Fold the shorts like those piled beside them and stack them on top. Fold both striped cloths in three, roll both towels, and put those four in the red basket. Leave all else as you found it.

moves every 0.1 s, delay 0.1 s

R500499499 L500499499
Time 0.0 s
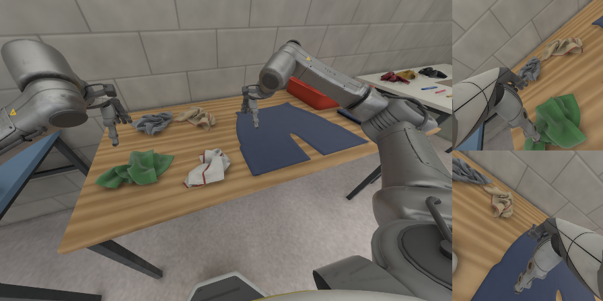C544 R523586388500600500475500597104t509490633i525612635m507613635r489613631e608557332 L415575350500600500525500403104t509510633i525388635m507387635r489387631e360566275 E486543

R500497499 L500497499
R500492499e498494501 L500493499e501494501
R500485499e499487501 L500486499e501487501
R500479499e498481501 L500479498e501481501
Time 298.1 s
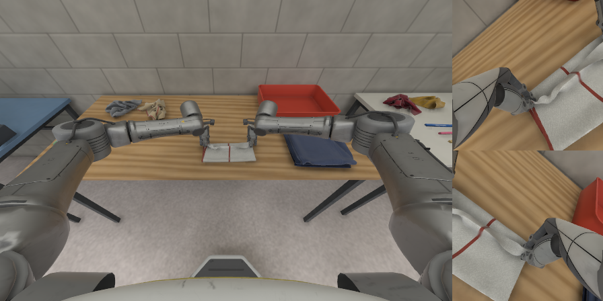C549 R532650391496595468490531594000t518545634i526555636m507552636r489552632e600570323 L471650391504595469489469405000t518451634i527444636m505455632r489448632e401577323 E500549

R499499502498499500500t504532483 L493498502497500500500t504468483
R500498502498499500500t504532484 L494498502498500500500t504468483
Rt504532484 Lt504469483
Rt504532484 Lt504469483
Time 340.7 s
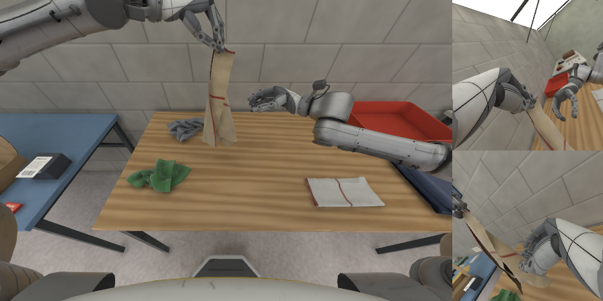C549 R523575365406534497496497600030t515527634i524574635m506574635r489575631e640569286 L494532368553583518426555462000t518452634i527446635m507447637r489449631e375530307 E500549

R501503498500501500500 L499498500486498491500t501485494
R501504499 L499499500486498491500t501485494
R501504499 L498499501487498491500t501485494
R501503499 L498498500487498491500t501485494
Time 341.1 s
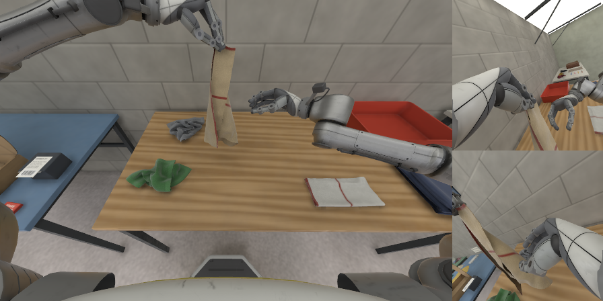C549 R523576365406534498497497600030t515527634i524574635m506574635r489575631e640571286 L494532368563578504434555449000t518452634i527446635m507447637r489449631e375532307 E500549

R501503498500501500500 L499498500487498491500t501485494
R501504498 L499499500487498491500t501485494
R501504498 L498499500487498491500t501485494
R501504499 L498499500487498491500t501485494
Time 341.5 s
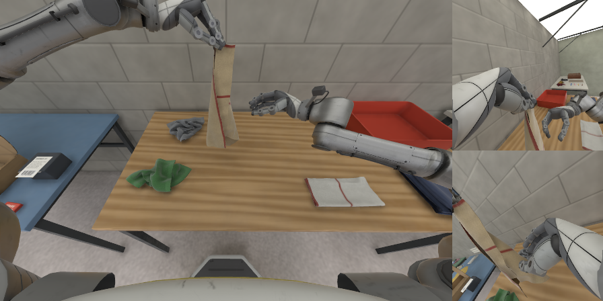C549 R524578365406534499498497600030t515527634i524574635m506574635r489575631e640573285 L494531368572568492443553437000t518452634i527446635m507448637r489449631e374535307 E500549

R501503499500501500500 L498499500487498491500t501485494
R501503499 L499500499487498491500t501485494e499505500
R502504498 L499499499487498491500t501485494
R502504498 L499499499487498491500t501485494
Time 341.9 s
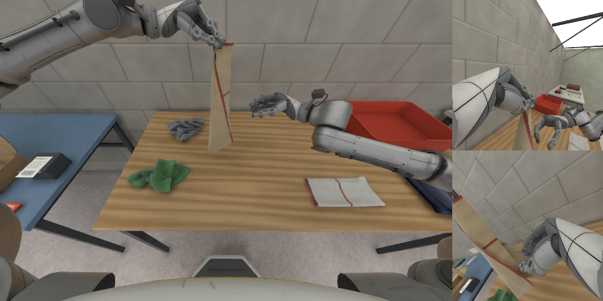C549 R524580365406534500499497600030t515527634i524574635m506574635r489575631e640575284 L493531368581556482451547426000t518452634i527446635m507448637r489449631e373538306 E500549

R501504498500501500500 L499500499486498491500t501485494
R501503499 L499500499486498491500t501485494
R501503499 L499500499487498491500t501485494
R501503499 L499499499487498491500t501485494
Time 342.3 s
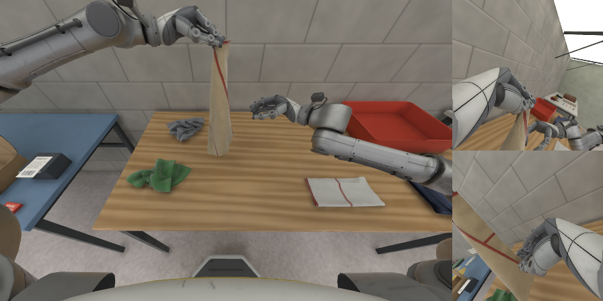C549 R525582365406534500499497600030t515527634i524574635m506574635r489575631e640577283 L493530368588541475459537416000t518452634i527447635m507448637r489449631e372540306 E500549

R501504498500501500500 L500499499487498491500t501485494
R501504498 L500499499487498491500t501485494
R501504499 L499500498487498491500t501485494
R501504499501501500500 L499500498487498491500t501485494
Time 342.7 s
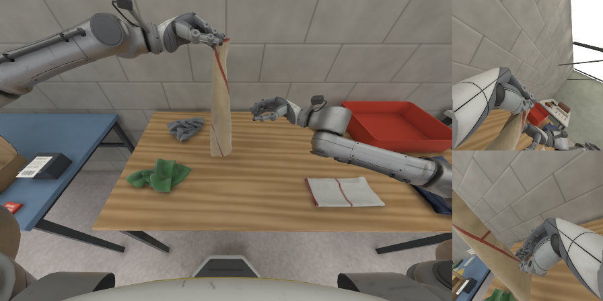C549 R526584365406534501500498600030t515527634i524574635m506574635r489575631e640579282 L493529368593524471466525410000t518452634i527447635m507448636r489449631e371541305 E500549

R501504498 L499500499487498491500t501485494
R502503498 L500500499486498491500t501485494
R502502499 L500499498486498491500t501485494
R502503499500501500500 L500500497487498492500t501485494
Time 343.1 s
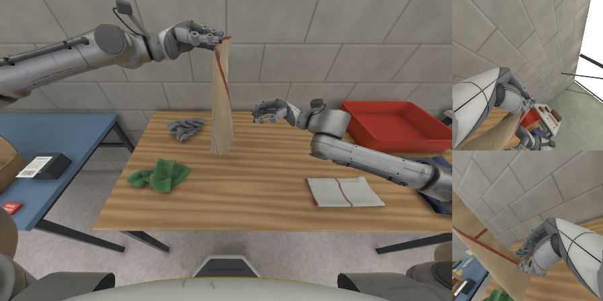C549 R526586365406534502501497600030t515527634i524574635m506574635r489575631e640581281 L493529369596506471471511405000t518452634i527446635m507448636r489449631e370540303 E500549

R501503499 L500500498489498493500t501485494
R500502499 L500499498493499495500t501485494
Lt501485494
Lt501485494
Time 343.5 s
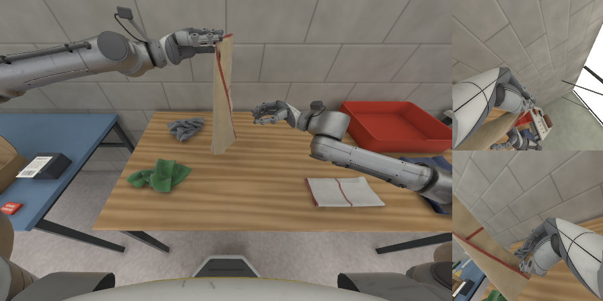C549 R527587365406534503502497600030t515527634i524574635m506574635r489575631e640582280 L493528368596491474474499404000t518452634i527446635m507448636r489449631e369537302 E500549

Lt501485494
Lt501485494
Lt501485494
L501499498t501485494
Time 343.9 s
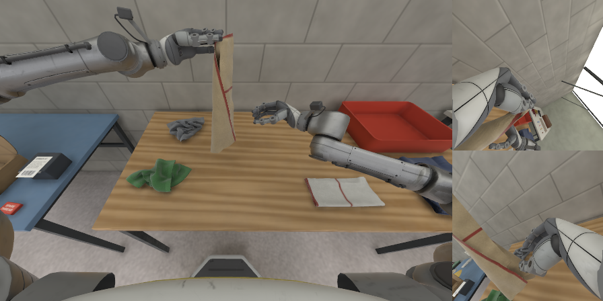C549 R527587365406534503502497600030t515527634i524574635m506574635r489575631e640582280 L493528368596491474474499404000t518452634i527446635m507448636r489449631e369537302 E500549

Lt501485494
Lt501485494
L500499498t501485494
Lt501485494
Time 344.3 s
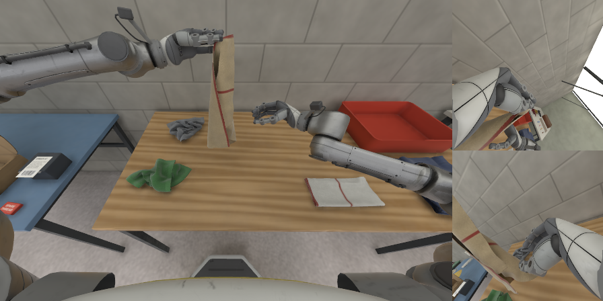C549 R527587365406534503502497600030t515527634i524574635m506574635r489575631e640582280 L494529368596491474474499404000t518452634i527446635m507448636r489449631e369537302 E500549

Lt501485494
Lt501485494
Lt501485494
Lt501485494
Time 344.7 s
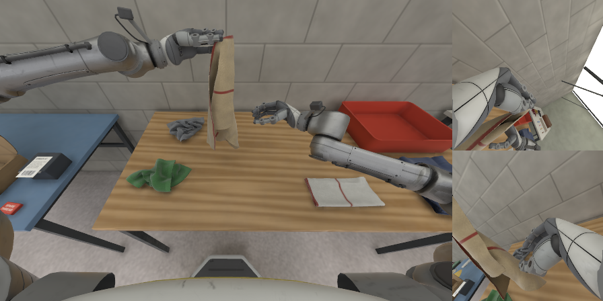C549 R527587365406534503502497600030t515527634i524574635m506574635r489575631e640582280 L494528368596491474474499404000t518452634i527446635m507448636r489449631e369537302 E500549

Lt501485494
Lt501485494
Lt501485494
Lt501485494
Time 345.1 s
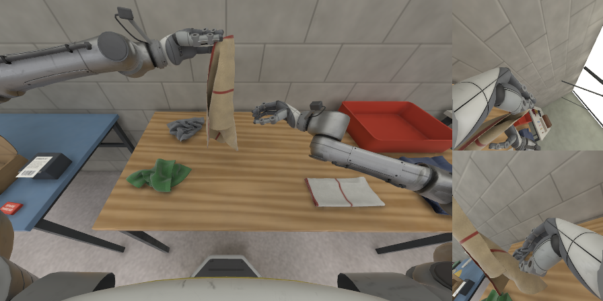C549 R527587365406534503502497600030t515527634i524574635m506574635r489575631e640582280 L494528368596491474474499404000t518452634i527446635m507448636r489449631e369537302 E500549

Lt501485494
Lt501485494
Lt501485494
Lt501485494
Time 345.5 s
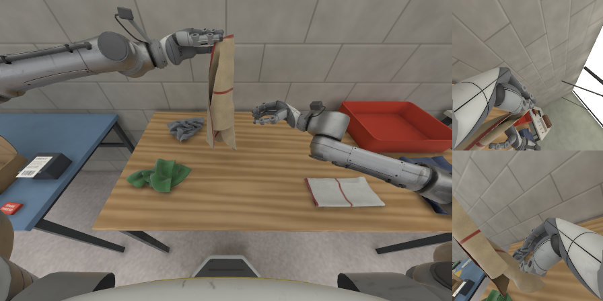C549 R527587365406534503502497600030t515527634i524574635m506574635r489575631e640582280 L494528368596491474474499404000t518452634i527446635m507448636r489449631e369537302 E500549

Lt501485494
Lt501485494
Lt501485494
Lt501485494
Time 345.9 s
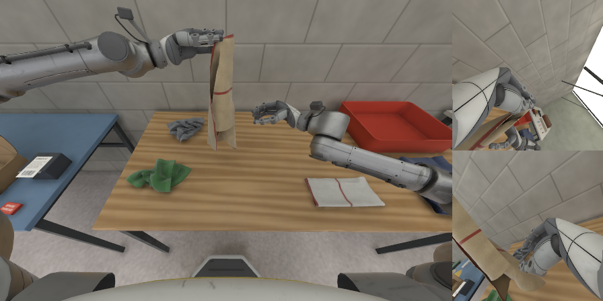C549 R527587365406534503502497600030t515527634i524574635m506574635r489575631e640582280 L494528368596491474474499404000t518452634i527446635m507448636r489449631e369537302 E500549

Lt501485494
Lt501485494
Lt501485494
Lt501485494
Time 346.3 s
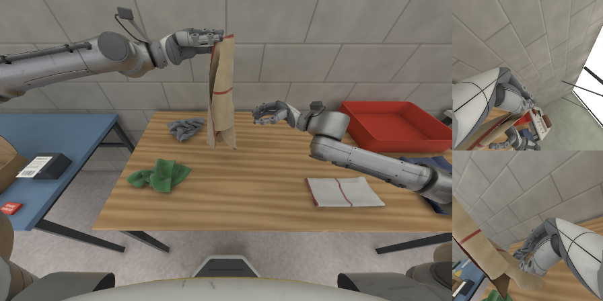C549 R527587365406534503502497600030t515527634i524574635m506574635r489575631e640582280 L494528368596491474474499404000t518452634i527446635m507448636r489449631e369537302 E500549

Lt501485494
Lt501485494
Lt501485494
Lt501485494
